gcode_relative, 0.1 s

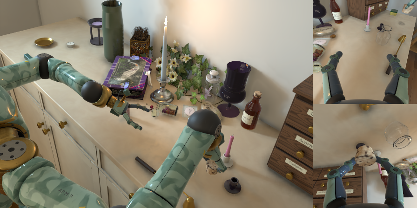R 432 -413 937, 37 -3 -93, 10 100 0, 28, tips 0 -19 96, 0 20 96. L 443 -140 901, 52 -77 -39, -83 -56 1, 76, tips 0 44 96, 0 -44 97. Camera -20 -656 1486, 56 56 -61, 73 -68 5

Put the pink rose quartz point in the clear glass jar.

T1 G91 G1 X0.0 Y0.0 Z0.0 A0.0 B0.0 C0.0 S13.7
T2 G91 G1 X1.3 Y23.4 Z0.1 A0.1 B0.0 C1.2 S76.6
